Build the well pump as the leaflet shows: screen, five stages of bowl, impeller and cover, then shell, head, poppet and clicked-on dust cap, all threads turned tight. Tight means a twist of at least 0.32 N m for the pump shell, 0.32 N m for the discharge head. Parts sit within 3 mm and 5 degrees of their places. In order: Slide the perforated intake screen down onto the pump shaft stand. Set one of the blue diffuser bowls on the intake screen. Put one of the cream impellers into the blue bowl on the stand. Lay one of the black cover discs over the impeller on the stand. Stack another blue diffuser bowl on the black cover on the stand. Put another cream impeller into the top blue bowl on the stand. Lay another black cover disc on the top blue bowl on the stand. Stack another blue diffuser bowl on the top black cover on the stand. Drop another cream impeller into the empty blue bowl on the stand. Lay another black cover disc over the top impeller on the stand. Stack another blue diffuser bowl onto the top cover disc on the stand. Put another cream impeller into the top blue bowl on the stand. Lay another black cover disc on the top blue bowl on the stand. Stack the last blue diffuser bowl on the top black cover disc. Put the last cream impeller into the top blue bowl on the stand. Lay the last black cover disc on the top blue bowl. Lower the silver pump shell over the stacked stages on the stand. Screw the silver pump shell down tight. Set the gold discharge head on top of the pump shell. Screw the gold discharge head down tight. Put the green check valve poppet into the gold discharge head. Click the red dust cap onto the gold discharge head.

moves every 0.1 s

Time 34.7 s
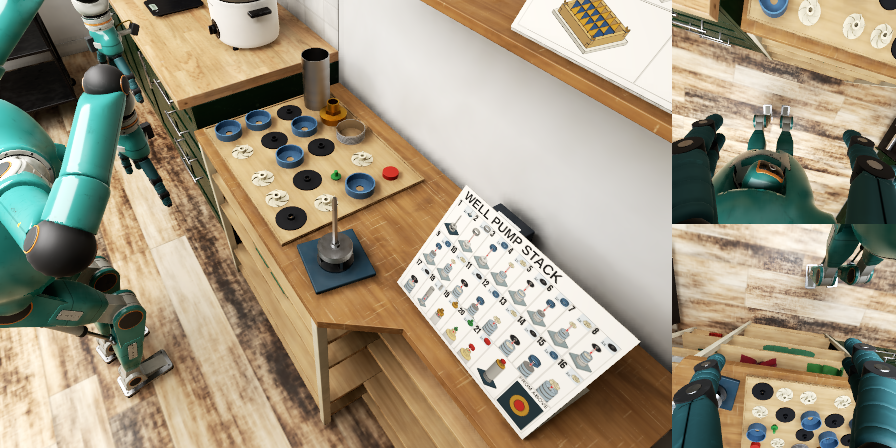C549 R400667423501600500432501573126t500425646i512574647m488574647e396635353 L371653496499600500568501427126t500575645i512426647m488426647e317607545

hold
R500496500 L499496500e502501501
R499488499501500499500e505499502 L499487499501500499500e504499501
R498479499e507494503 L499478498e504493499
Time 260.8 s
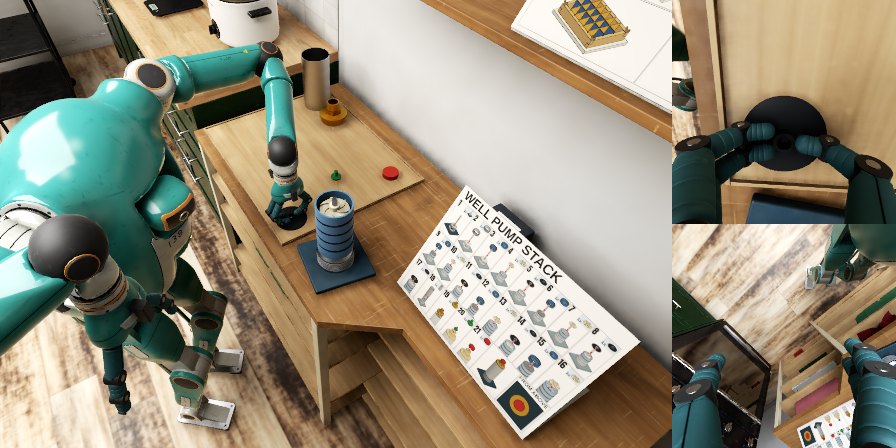C549 R432651318501600499511501599126t500425646i512574647m488574647e376619276 L470732454500600500584500554018t500519629i512484630m488485630e457653525

Lt500502500i500504500m500505500
Li500504501m500502501
Li500504500m500499500
Li500504500
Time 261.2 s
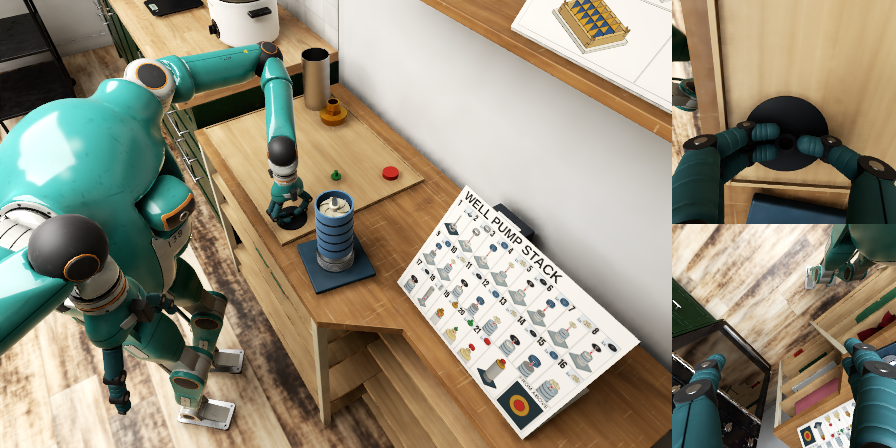C549 R432651318501600499511501599126t500425646i512574647m488574647e376619276 L470732454500600500584500554017t500521629i512488630m488487630e457653525

Li500504500
Lt500498500i500499500m500500501
Lt500495500i500500499m500502500
Lt500494499i500501499m500503499
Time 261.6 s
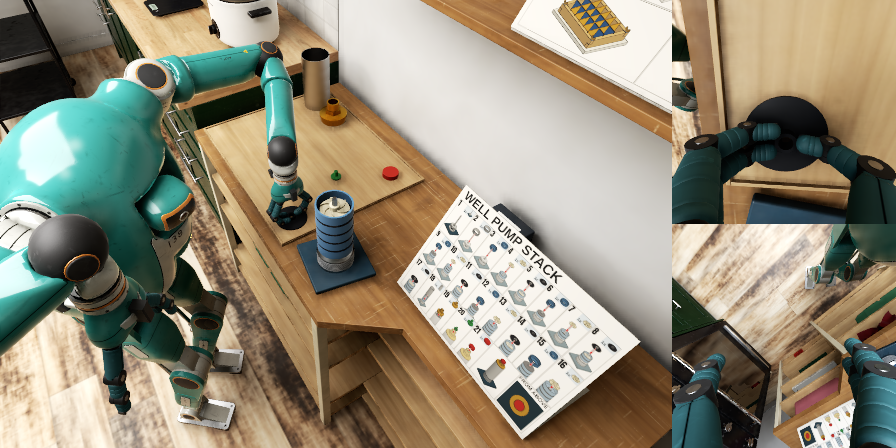C549 R432651318501600499511501599126t500425646i512574647m488574647e376619276 L470732454500600500584500554016t500520629i512488630m488486630e457653525

hold
L500498500i500504499m500503499
L500494500
L500487500
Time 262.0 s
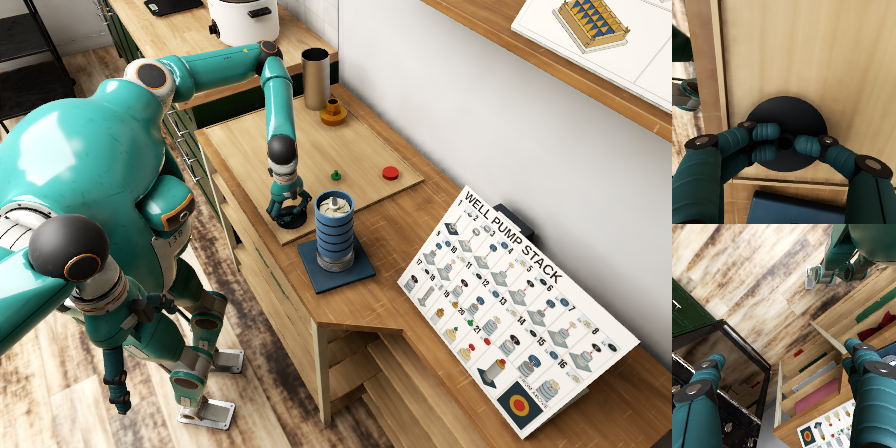C549 R432651318501600499511501599126t500425646i512574647m488574647e376619276 L470730454500600500584500554014t500519629i512488631m488487630e457652525

L500479500
L500469499
L500459500e500474502
L502452497500499500500e502471500
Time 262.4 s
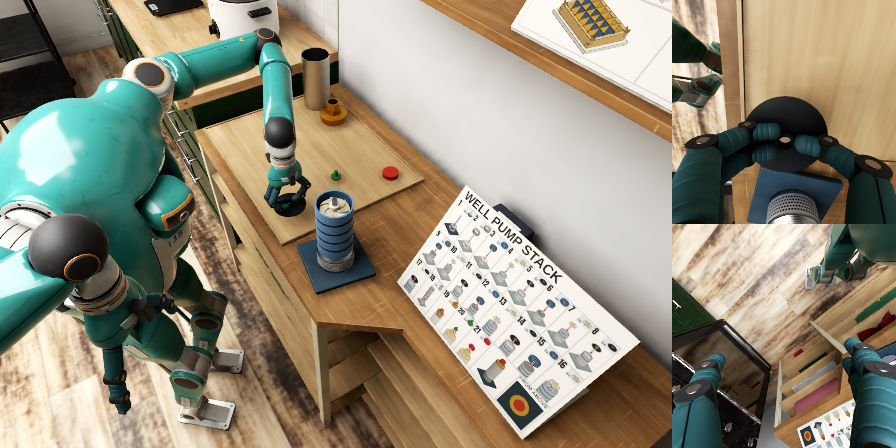C549 R432651318501600499511501599126t500425646i512574647m488574647e376619276 L470715454500600500584500554014t500519629i512489631m488487630e457645526

L506450494500498500500e504473496
L510452488500496501500e508477491
L515453482500494501500
L519456478500492501500
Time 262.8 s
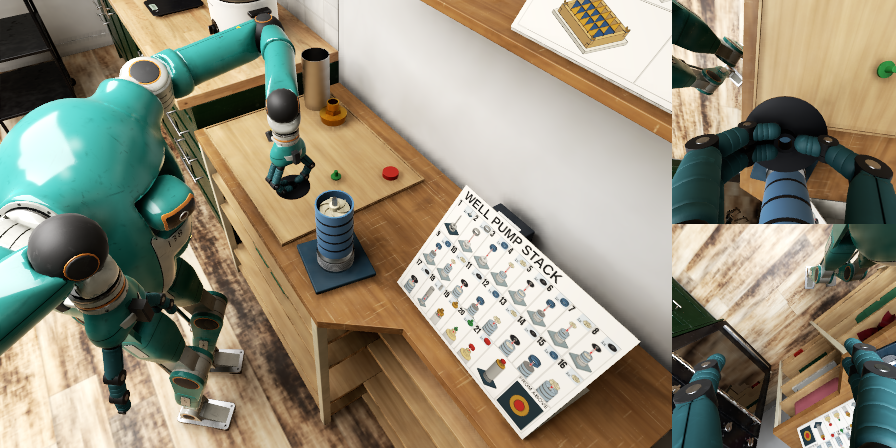C549 R432651318501600499511501599126t500425646i512574647m488574647e376619276 L474697449500600500581500559014t500519629i512489631m488487630e460634522

L521458476500491500500
L522459475500492500500
L522460473500492500500
L524465471500492500500
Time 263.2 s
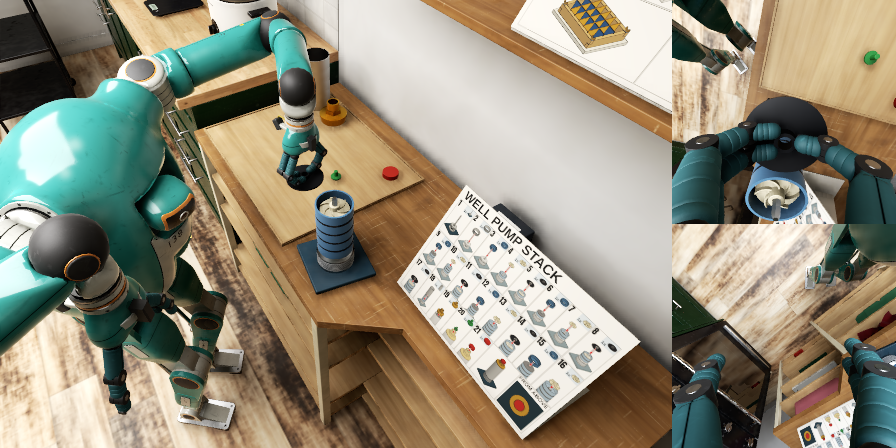C549 R432651318501600499511501599126t500425646i512574647m488574647e376619276 L485677437500600500572501570014t500519629i512489631m488487630e467628511

L528472468500493500500
L530481466500495500500
L529490467
L524497472500499499500
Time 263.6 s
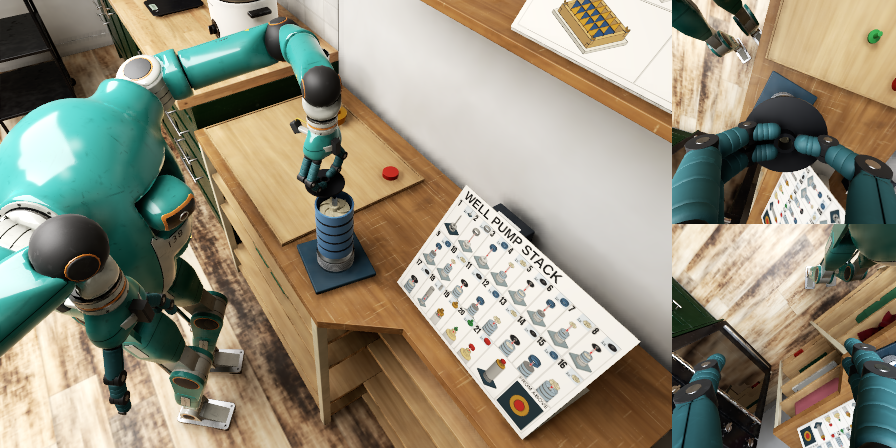C549 R432651318501600499511501599126t500425646i512574647m488574647e376619276 L497670422499600500567501574014t500519629i512489631m488487630e473624494

L517500480
L510501489
L505501496
L502500499
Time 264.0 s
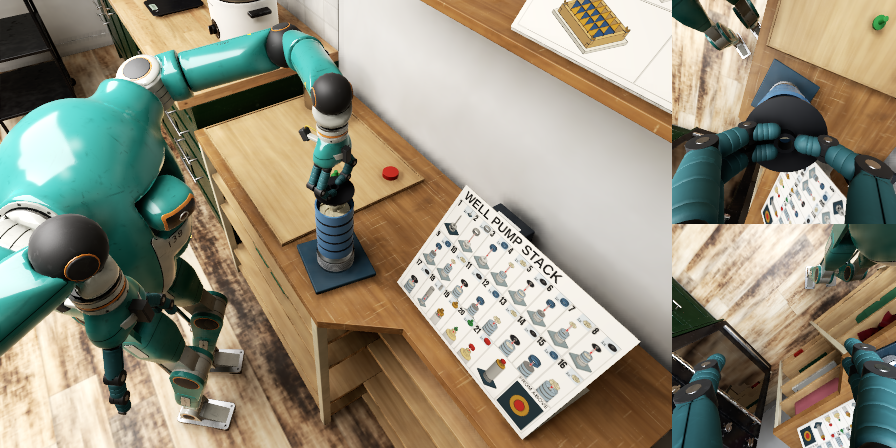C549 R432651318501600499511501599126t500425646i512574647m488574647e376619276 L500671418500600500567500574014t500519629i512489631m488487630e475624487

hold
hold
hold
L499504500
L499509500500500501500
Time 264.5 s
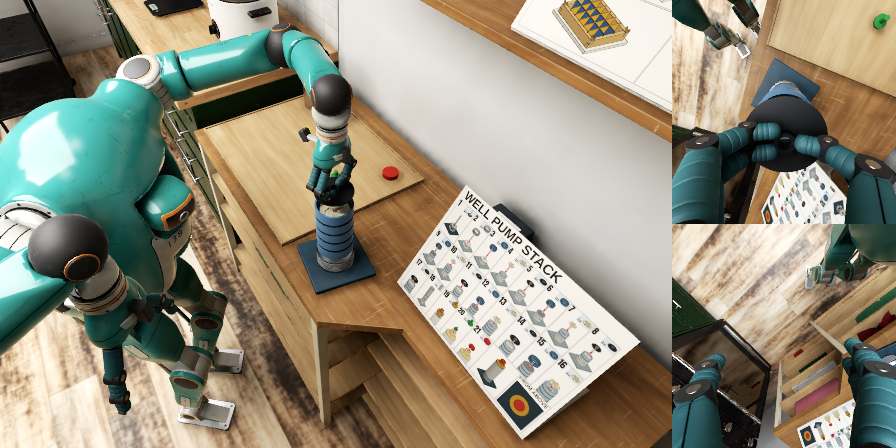C549 R432651318501600499511501599126t500425646i512574647m488574647e376619276 L500671418500600500567500574014t500519629i512489631m488487630e475624487

L500511500
L500510500
L500508500
L500507500
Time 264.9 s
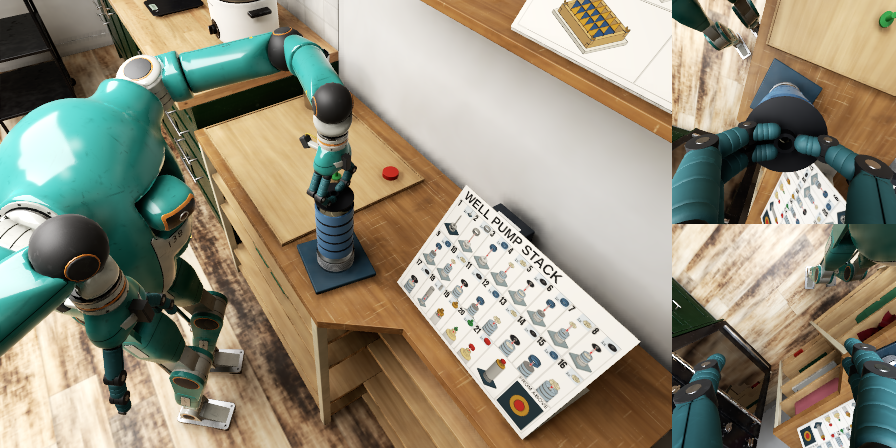C549 R432651318501600499511501599126t500425646i512574647m488574647e376619276 L500675418499600500567501574014t500519629i512489631m488487630e475627488

L500507500
L500507500i500504497m500502499
L500508500
L499507500
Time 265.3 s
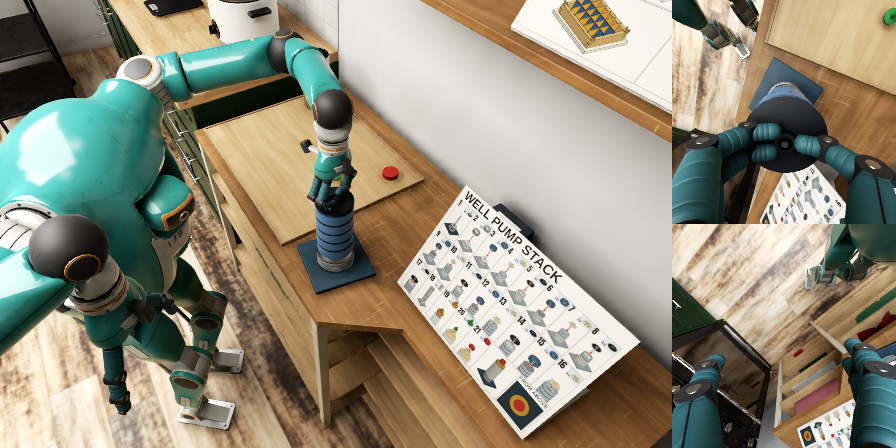C549 R432651318501600499511501599126t500425646i512574647m488574647e376619276 L500678418499600500567501574014t500519629i512489630m488487630e476628488

L499504500
L500502500
hold
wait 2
L500500500t500498499i500502499m500501499
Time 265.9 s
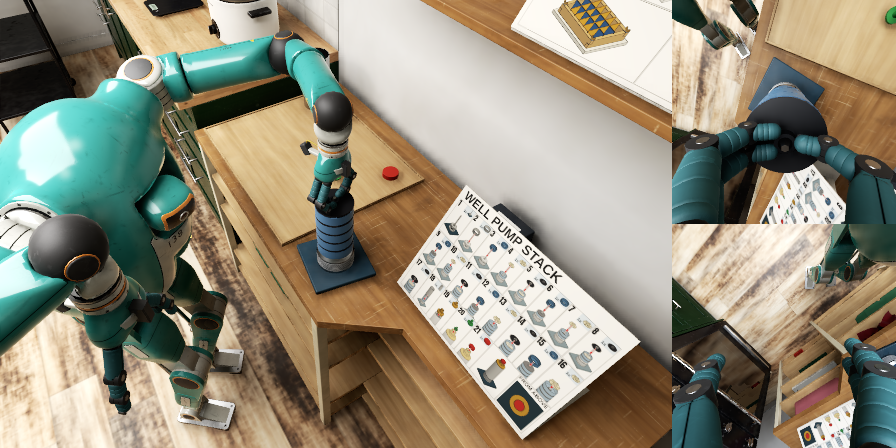C549 R432651318501600499511501599126t500425646i512574647m488574647e376619276 L500680418499600500567501574014t500519629i512489630m488487630e476629488

Lt500501500i500501500m500501500
Lt500502500i500498500m500498500
Lt500503500i500497500m500497500
Lt500504500i500495500m500495500
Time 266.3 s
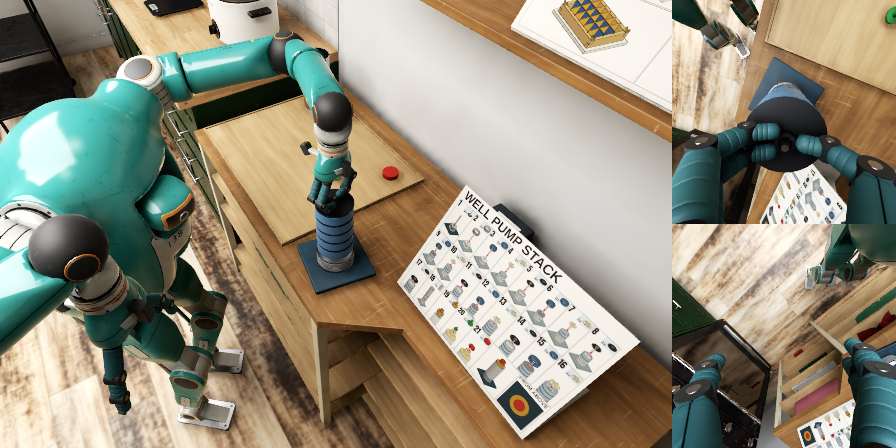C549 R432651318501600499511501599126t500425646i512574647m488574647e376619276 L500680418499600500567501574017t500521629i512488630m488485631e476629488

Lt500505500i500490500m500492500
Lt500502500
hold
hold
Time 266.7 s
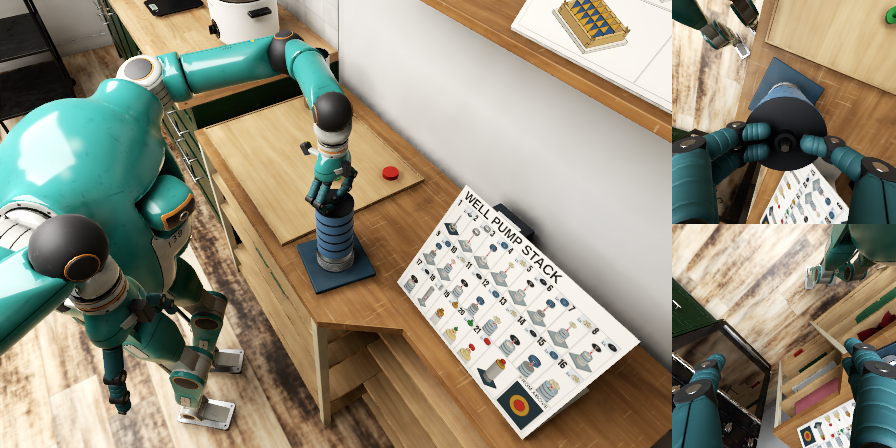C549 R432651318501600499511501599126t500425646i512574647m488574647e376619276 L500680418499600500567501574028t500524629i512479630m488479631e476629488

hold
L500497500
L500492500
L500487501
